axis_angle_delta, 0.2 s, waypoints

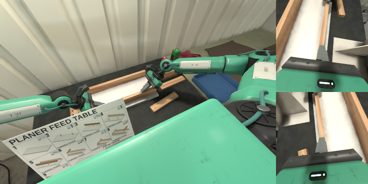R 474 -235 93, 1 68 -73, 100 -1 1, 0. L 477 25 92, 0 -68 -73, -100 2 -1, 0. Base. Head -25 55. Camera 116 -31 650, 52 -25 -81, -43 -91 0

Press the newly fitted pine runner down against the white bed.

right position: -0.2 0.1 -1.8; rotation: -0.74 0.68 -0.02 0.6
left position: 0.0 0.0 -2.0; rotation: 0.87 0.50 0.01 0.9; gripper: 0.0
